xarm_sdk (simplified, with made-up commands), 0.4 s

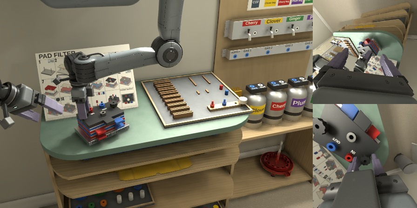R 55 95 118, 0 0 -100, -99 12 0, 42. L -139 175 244, 41 -54 -73, 35 84 -43, 94. Base. Camera -954 -77 735, 85 -9 -51, -12 -99 -1
right.set_servo_cartesian([55.1, 95.1, 117.5, -179.9, 0.1, -97.1])
right.set_gripper_position(378)
left.set_servo_cartesian([-138.6, 175.4, 243.7, -149.8, 32.1, 174.6])
left.set_gripper_position(850)
base.move(0.0, 0.0, 0.0)

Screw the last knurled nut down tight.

right.set_servo_cartesian([56.0, 94.2, 115.6, -179.9, 0.0, -61.0])
left.set_servo_cartesian([-138.5, 175.2, 243.6, -149.8, 32.1, 174.6])
base.move(-0.1, 0.1, 0.0)
